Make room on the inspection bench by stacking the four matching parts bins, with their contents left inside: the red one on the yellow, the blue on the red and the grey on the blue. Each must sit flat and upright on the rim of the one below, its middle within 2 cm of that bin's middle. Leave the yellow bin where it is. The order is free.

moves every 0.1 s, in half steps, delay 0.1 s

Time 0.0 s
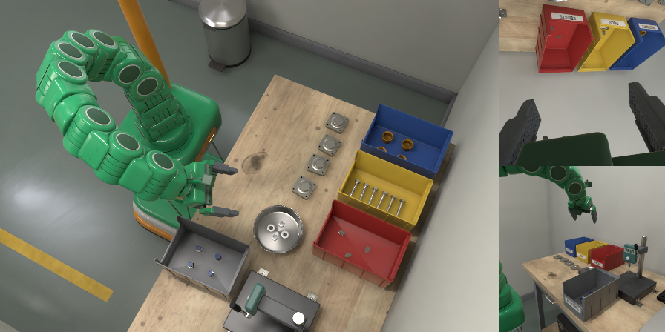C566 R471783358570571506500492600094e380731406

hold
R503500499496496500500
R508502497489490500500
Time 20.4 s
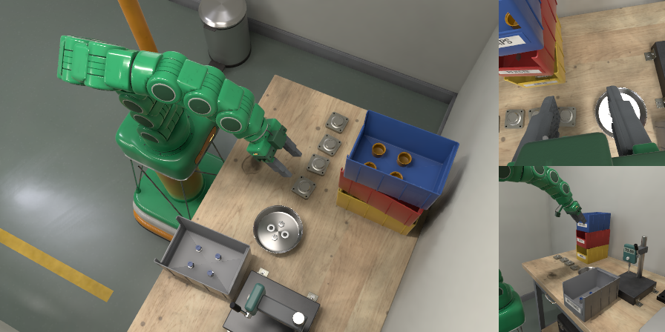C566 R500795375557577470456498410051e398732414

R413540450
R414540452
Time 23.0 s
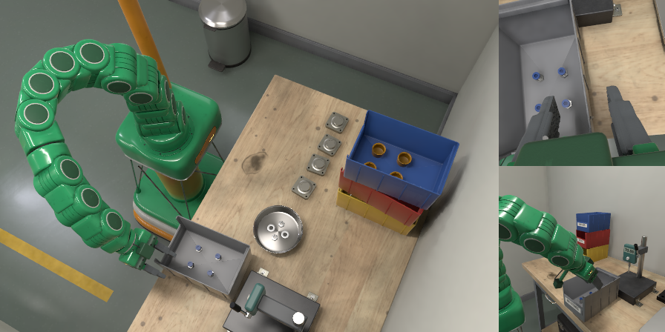C566 R421838327556578474458500409051e352761399

R527544488499500502500
R532548486
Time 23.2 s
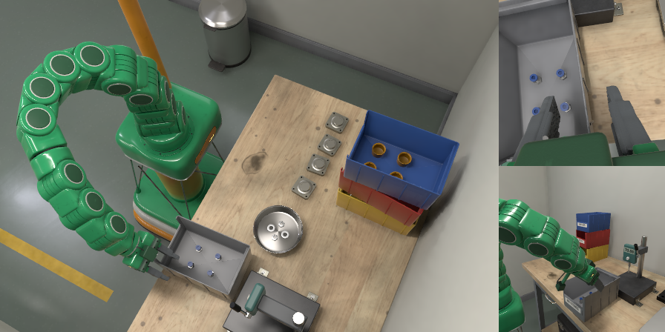C566 R423843326556578474458500409051e354763396

R534550486
R532550487
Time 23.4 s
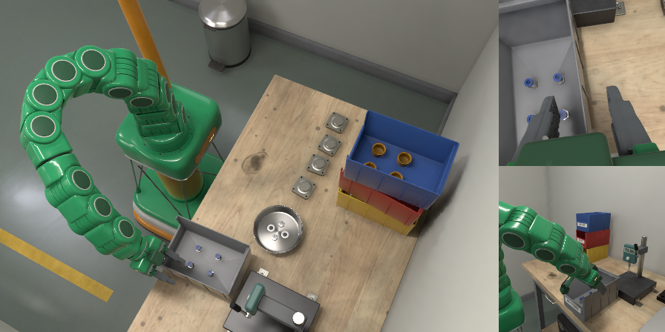C566 R427848324556579474458500409051e357765391

R530546487
R524536491
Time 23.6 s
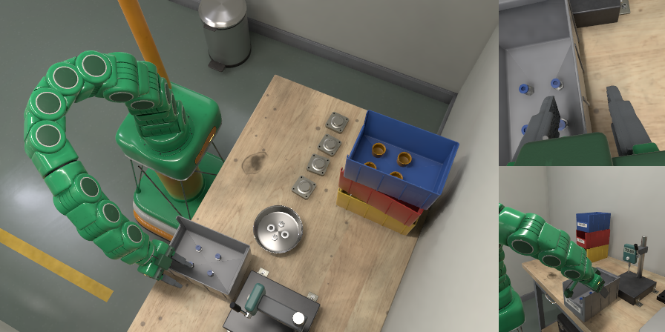C566 R431855322556579474458500409051e359768387

R518526493
R509514495
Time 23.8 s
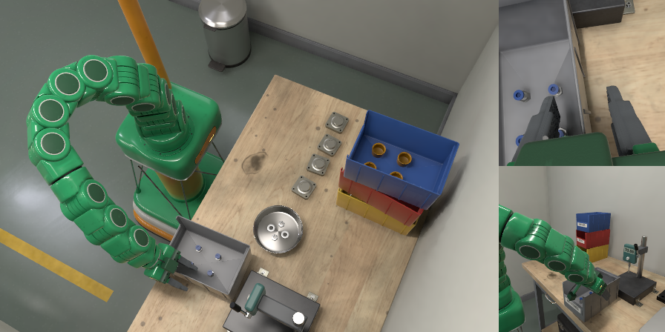C566 R433857322556579474458500409051e361769385

R503506499
hold
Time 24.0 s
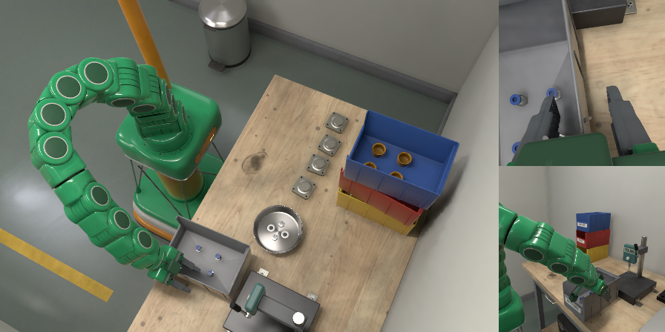C566 R433858321556579474458499409051e361769384

R500500500500500500460
R500498500500500500460
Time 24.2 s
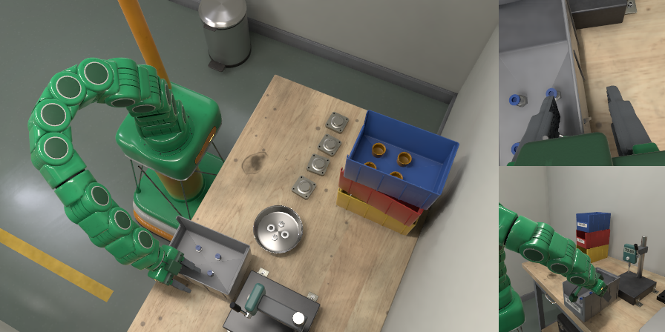C566 R433858321556579474458499409051e361770384

R500498500500500500460
R500500500500500500463
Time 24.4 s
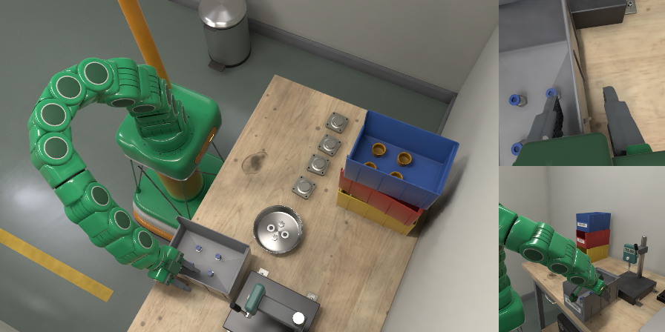C566 R433858321556579474458499409030e361769384

hold
hold
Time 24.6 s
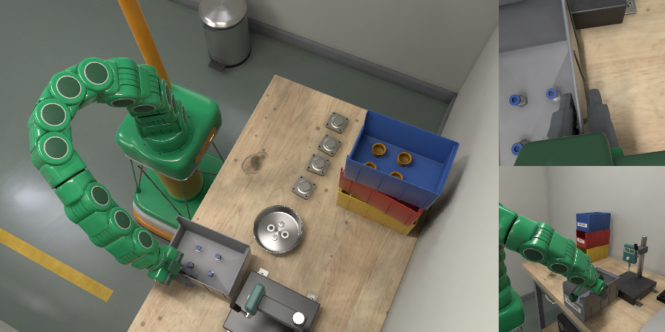C566 R433858321556579474458500409008e361770384

hold
hold
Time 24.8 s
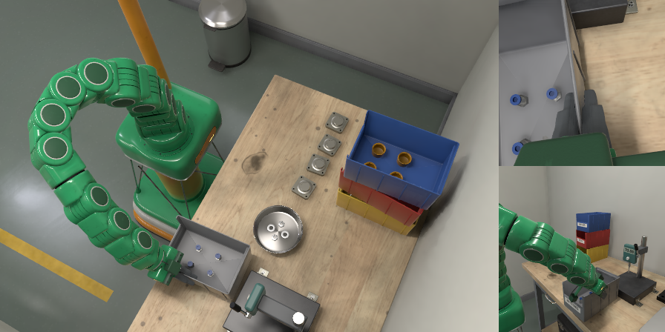C566 R433858321556579475458501409007e361770384

R502486501
R502470505
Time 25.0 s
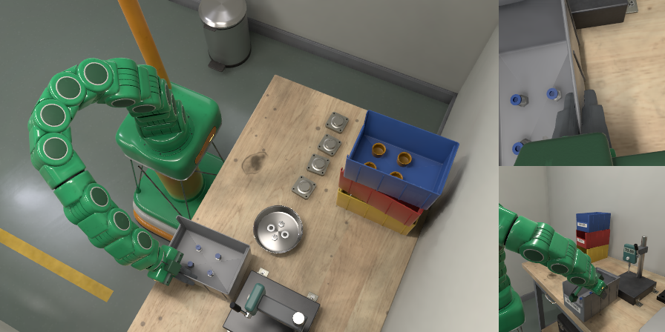C566 R433858321556579475458501409007e361769385

R506452516
R512438523
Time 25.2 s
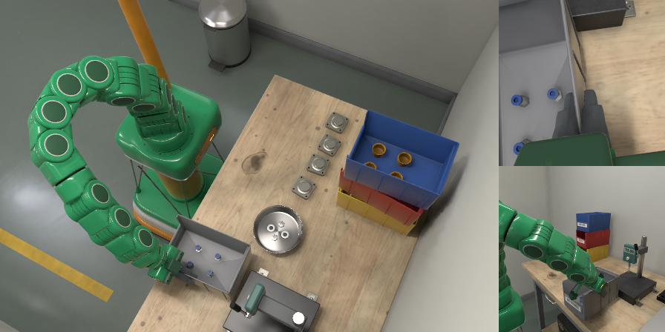C566 R434854322555579473458499409007e362765387

R520424530
R527414538
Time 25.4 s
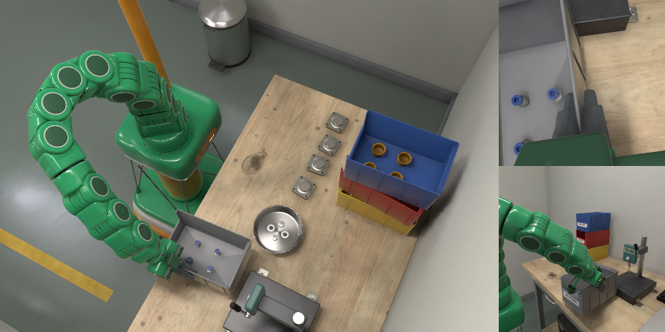C566 R435847325555579473458499409007e363760392

R535412541501502498500
R542408540502502496500
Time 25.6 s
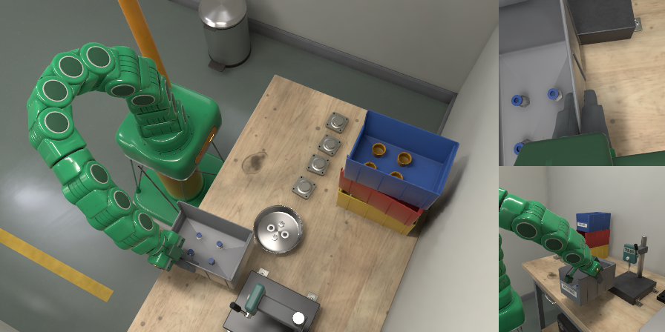C566 R440836331555579473457499410007e366753398

R546410535502502496500
R550408530502502496500
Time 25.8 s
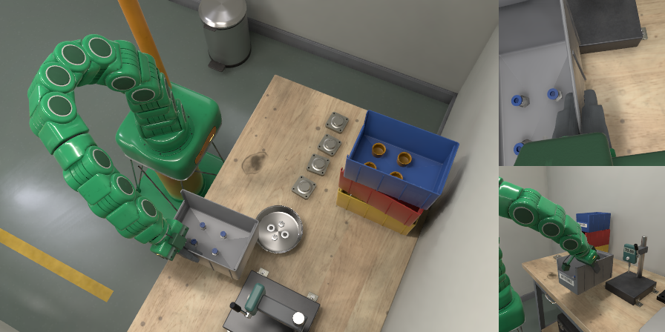C566 R443828334555579473457499410007e370747403

R555412528502502496500
R560414523502504496500
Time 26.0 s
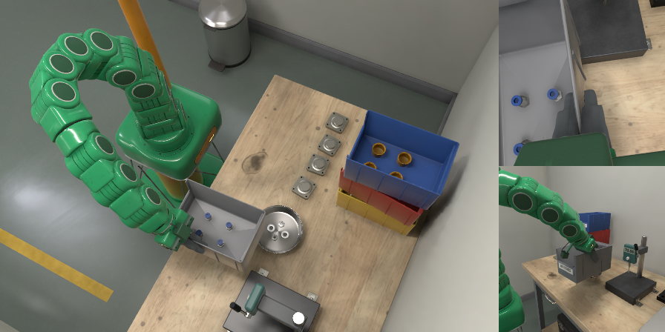C566 R450817338555579473456500410007e374741407

R562412518
R562412513501504498500
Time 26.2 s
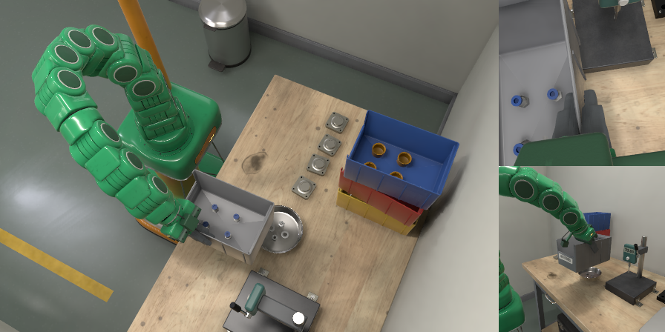C566 R455809339554579472455500411007e380735409

R565418510
R567418507500504496500
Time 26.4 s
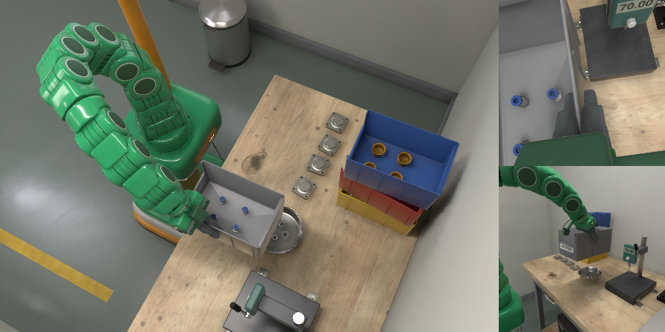C566 R462800341553580472454500411007e386730411

R569420508500504496500
R570424508499504497500
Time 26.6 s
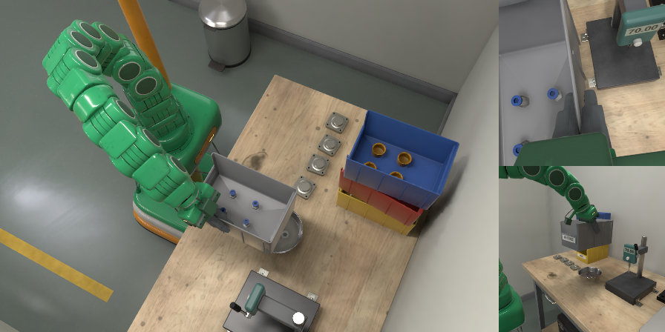C566 R469791342554579471452500412007e392726413

R574422505500504496500
R575428508502504496500
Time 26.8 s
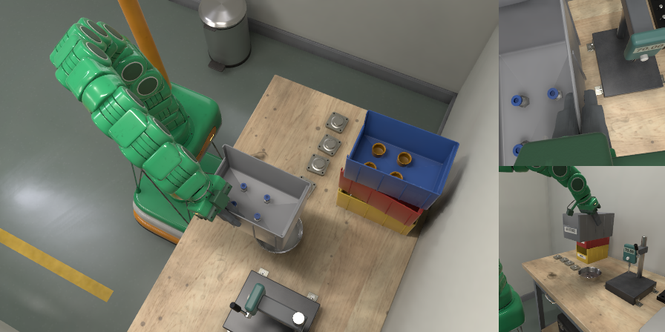C566 R477783343553579470451500413007e400722414

R577428507500504496500
R579434508499504497500
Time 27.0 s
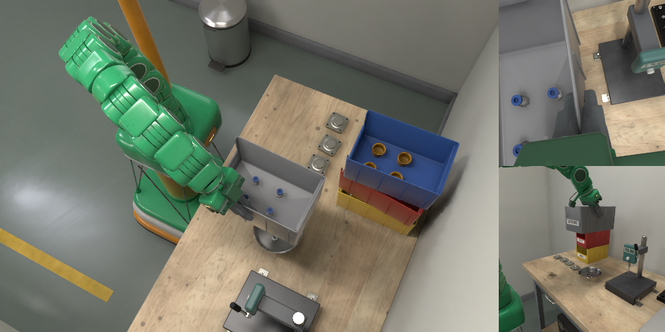C566 R485774344553580470450501413007e408719415

R580436510501504498500
R587440515500504496500
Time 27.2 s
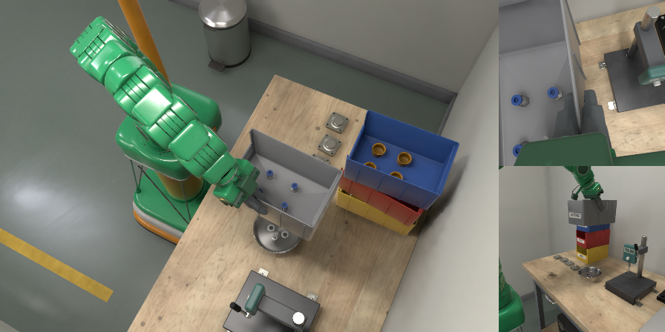C566 R494768345552580470449501414007e416716415

R590448519500504496500
R591456522
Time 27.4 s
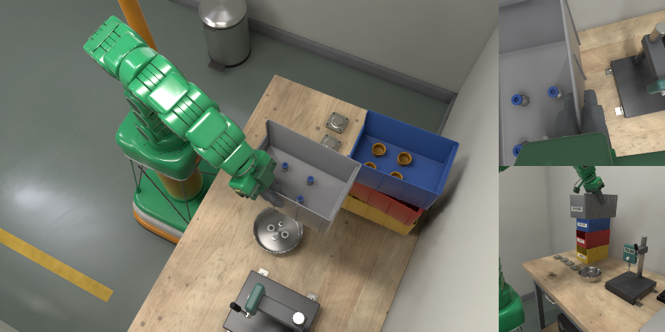C566 R504761347552579469447501415007e425715416

R594460525500502496500
R595468528500504496500
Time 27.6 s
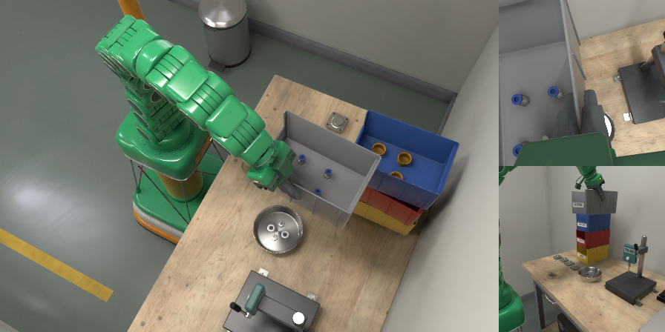C566 R514756349552579468447501415007e433715417

R597480533
R599484534502502496500
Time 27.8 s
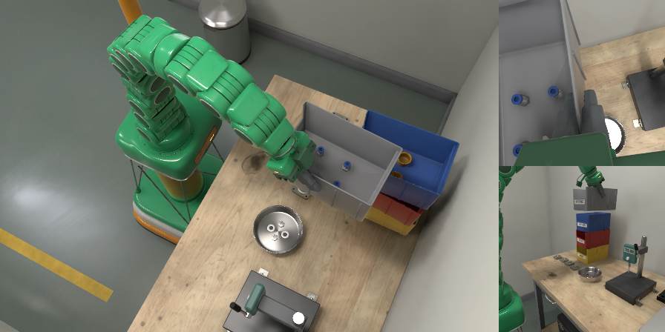C566 R525754352552579467445501416007e443715418

R598494535
R596504535
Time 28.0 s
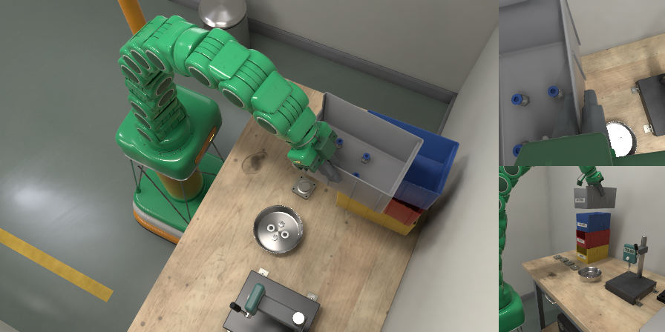C566 R536753356552579468444502417007e452717419

R591510537
R586518533
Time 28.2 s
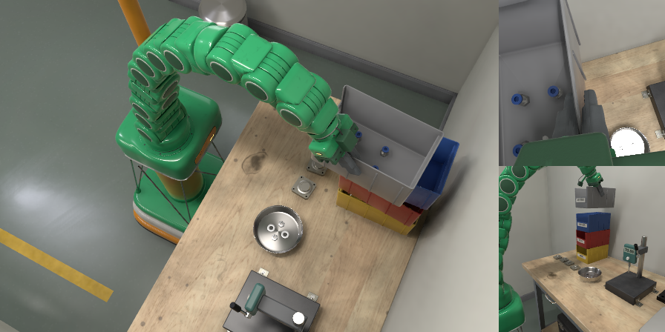C566 R549754361552579467444502417007e460720420

R572518529502500496500
R555518524
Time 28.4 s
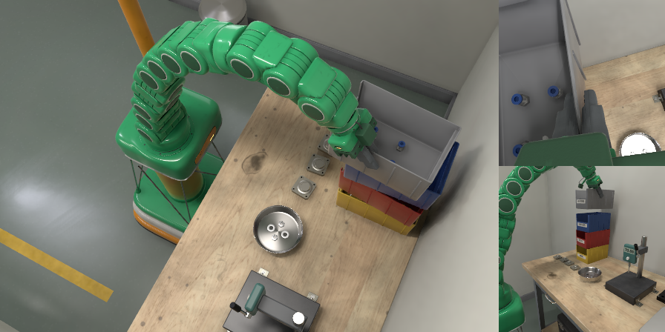C566 R556755364552579467444502417007e467722420

R537520516
R524520510
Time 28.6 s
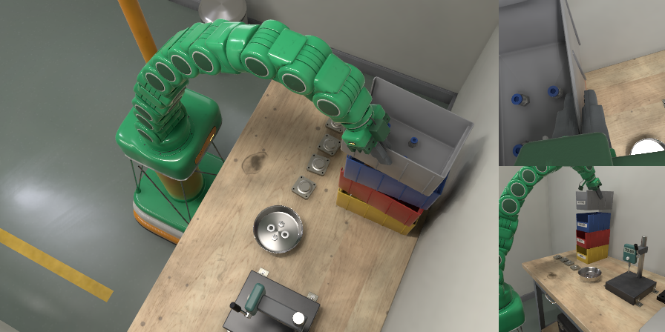C566 R562758367552579467444503417007e470724421

R509510504
hold
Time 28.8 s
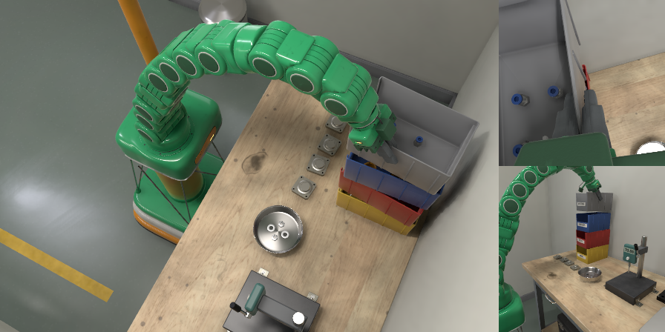C566 R563760367552579467444503417007e471725421

hold
hold
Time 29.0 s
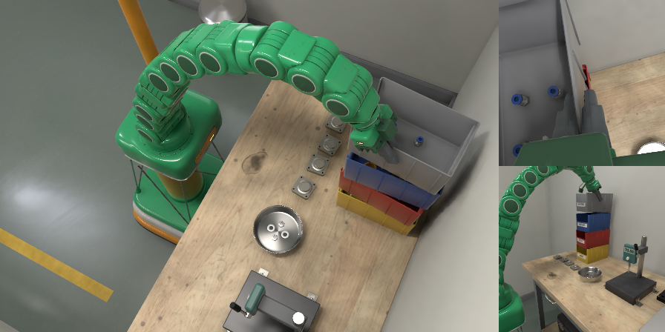C566 R563760367552579468445503417007e471724421

R500508504501502498500
R501518507502502496500
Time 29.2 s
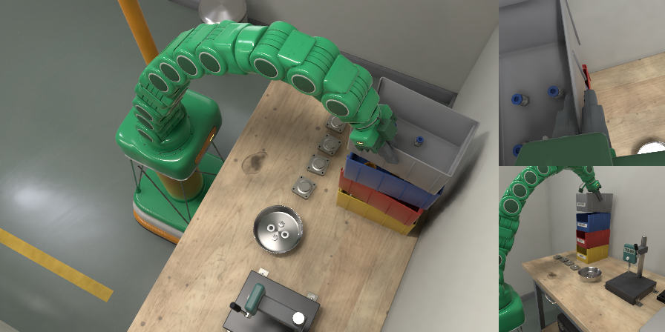C566 R563760367552579467444503417007e471725422

R502520505502502496500
R499516502500500500526
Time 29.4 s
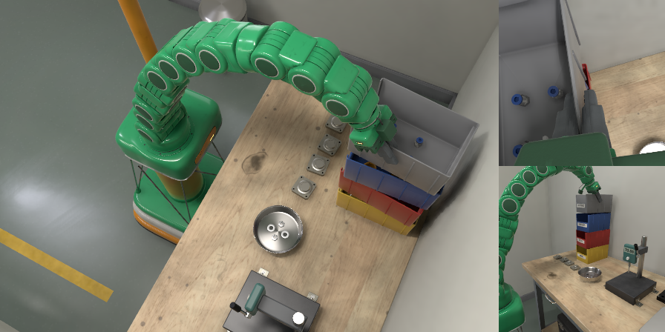C566 R564763368553578467443503418007e470725423

R499510502
R498504499
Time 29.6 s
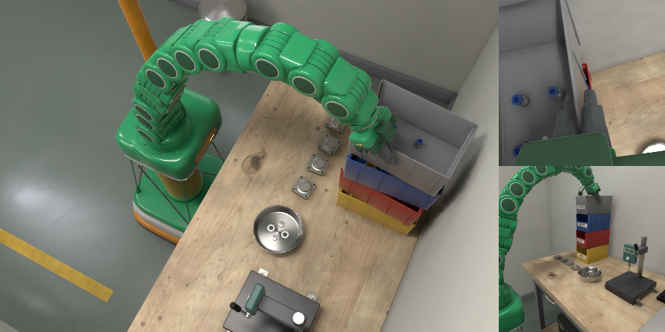C566 R564764368553578466443503418021e470725424

hold
hold
